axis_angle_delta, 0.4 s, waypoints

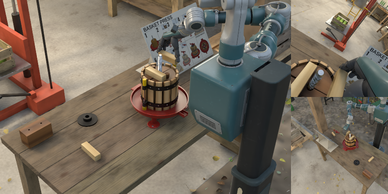R 511 -238 277, -1 13 -99, 100 -2 -1, 96, tips 15 -8 124, 22 104 125, 4 103 126, -13 98 121, -28 97 105. Base. Camera -572 988 1258, 57 -57 -59, -71 -71 0

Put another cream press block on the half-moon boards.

position: 0.0 1.7 -1.3; rotation: 0.64 -0.41 0.65 0.5; gripper: 8.2; thumb: 0.1 3.1 0.3; index: -0.1 -1.8 0.4; middle: 0.0 -1.2 0.1; ring: 0.0 0.0 0.0
base: 0.0 0.0 0.0
